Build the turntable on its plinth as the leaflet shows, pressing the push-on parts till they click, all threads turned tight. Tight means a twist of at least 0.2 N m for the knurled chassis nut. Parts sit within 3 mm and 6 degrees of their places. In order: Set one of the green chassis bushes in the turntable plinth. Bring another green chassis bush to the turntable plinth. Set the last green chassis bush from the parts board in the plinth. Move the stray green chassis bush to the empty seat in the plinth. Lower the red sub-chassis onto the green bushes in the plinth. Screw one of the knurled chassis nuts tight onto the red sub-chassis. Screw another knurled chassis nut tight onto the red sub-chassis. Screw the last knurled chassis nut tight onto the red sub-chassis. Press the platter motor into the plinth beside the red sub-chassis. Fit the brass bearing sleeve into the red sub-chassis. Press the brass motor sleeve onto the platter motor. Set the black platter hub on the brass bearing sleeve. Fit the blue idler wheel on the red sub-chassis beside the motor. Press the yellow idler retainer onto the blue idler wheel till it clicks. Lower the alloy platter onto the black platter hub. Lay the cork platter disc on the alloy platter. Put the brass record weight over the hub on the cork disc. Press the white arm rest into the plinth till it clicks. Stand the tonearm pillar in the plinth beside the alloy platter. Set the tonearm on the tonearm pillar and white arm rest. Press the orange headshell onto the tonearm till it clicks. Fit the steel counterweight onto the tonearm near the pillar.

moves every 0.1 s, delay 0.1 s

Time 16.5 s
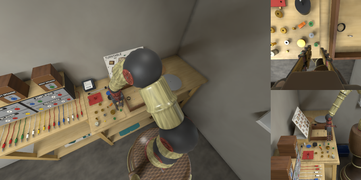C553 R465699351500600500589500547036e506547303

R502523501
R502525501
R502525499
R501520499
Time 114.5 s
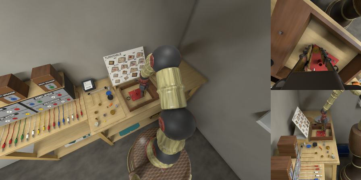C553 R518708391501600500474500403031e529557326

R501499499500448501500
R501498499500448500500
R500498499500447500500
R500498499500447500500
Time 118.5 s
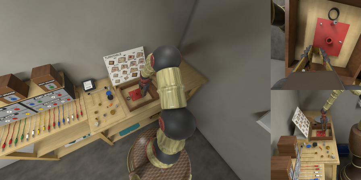C553 R518708391500600500451500587025e529557326

R500498499500553499500
R500498499500553499500
R500498499500553500500
R500498499500553500500
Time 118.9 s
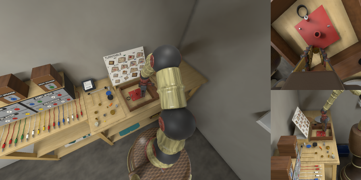C553 R518708391500600500528500596025e529557326

R500499498500553500500
R500499498500553500500
R500499498500553500500
R500499498500553500500
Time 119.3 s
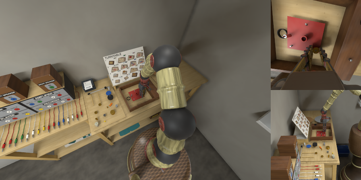C553 R518708391500600500588500547025e529557326

R500499498500553500500
R500499499500553499500
R500499499500553499500
R500499499500553499500
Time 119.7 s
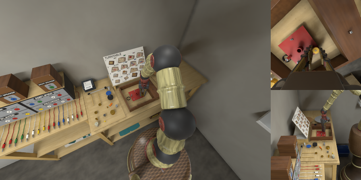C553 R518708391500600500595500469025e529557326

R500499499500553500500
R500499499500553499500
R500499499500553499500
R500499499500553500500
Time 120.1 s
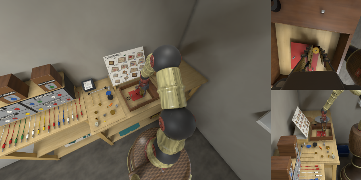C553 R518708391500600500544500410025e529557326

R500499499500553500500
R500499499500553500500
R500499499500553500500
R500499499500554500500
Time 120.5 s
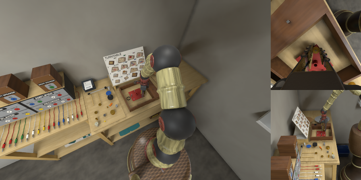C553 R518708391500600500468500405025e529557326

R501499499500544499500
R501498499500523500500
R501498499500508500500
hold
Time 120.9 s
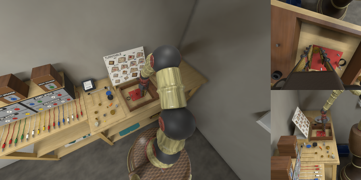C553 R518708391500600500427500432025e529557326

hold
R500498499500519500500
R500499499500533500500
R501499499500526500500
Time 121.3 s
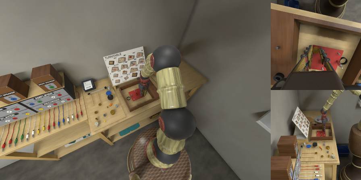C553 R518708391500600500416500446025e529557326

R501499498500512500500
hold
hold
R501499499500501500516
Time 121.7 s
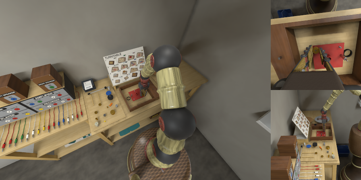C553 R518708391500600500408499461025e529557326

hold
hold
hold
hold
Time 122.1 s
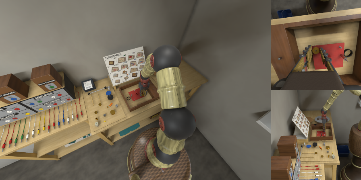C553 R519708391500600500408499462039e529557326

hold
R499496499
R498487498
R496477497500499500500
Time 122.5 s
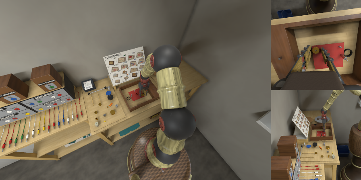C554 R518706391500600500408499462041e529556325

R487471494500495500500
R478472490500489500500
R475479490500479500500
R475488489500471500500
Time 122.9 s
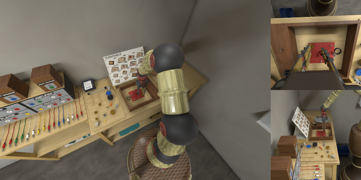C553 R510695388500600500416500446041e527550318

R474494489500467500500
R472496488499466500500
R470498487499467500500
R467499486500467501500
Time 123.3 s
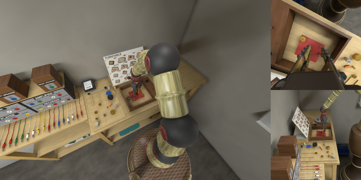C553 R498694383501600500452500412041e521549315

R466500485500467501500
R466500484500467501500
R467501485499467501500
R467500485499467501500
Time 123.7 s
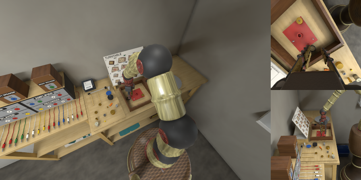C553 R483695376501600500501500400041e515550312

R466500486500467501500
R466500486500467501500
R467501485499466501500
R467501485499466501500
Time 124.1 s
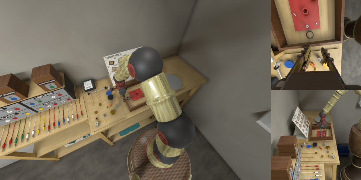C553 R468696370501600500550500413041e508551310

R467501486500467501500
R467500486500467501500
R467500485499467501500
R467500485499467501500
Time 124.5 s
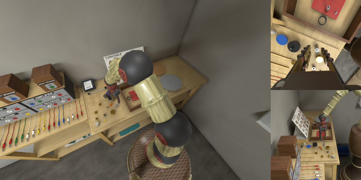C553 R453697364501600500586499449041e500552308

R466500486500467501500
R466500486500467501500
R467501486500467501500
R467500486500467501500
